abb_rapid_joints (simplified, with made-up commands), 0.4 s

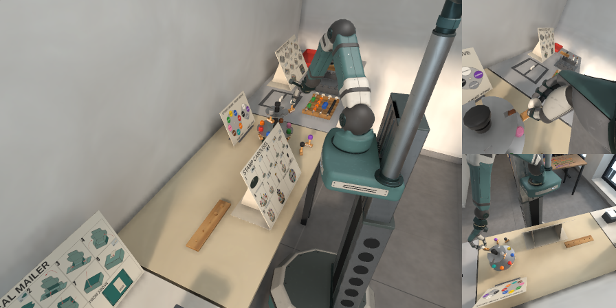R joints 68 43 107 -12 33, 319 -552 243, 36 -2 -93, -6 -100 -1, 20, tips 16 28 125, 24 64 125, 6 63 125. Torso joints 796. Base. Camera 232 1128 1139, 20 -77 -61, -97 -26 1
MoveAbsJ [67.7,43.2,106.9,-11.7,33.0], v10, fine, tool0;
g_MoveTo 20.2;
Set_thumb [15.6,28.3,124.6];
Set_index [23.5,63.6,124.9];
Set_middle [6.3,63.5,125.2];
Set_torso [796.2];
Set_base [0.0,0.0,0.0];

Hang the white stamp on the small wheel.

MoveAbsJ [66.7,45.3,103.2,-10.5,33.0], v60, fine, tool0;
g_MoveTo 5.3;
Set_thumb [16.1,39.1,121.9];
Set_index [23.5,59.6,123.9];
Set_middle [6.2,58.0,123.2];
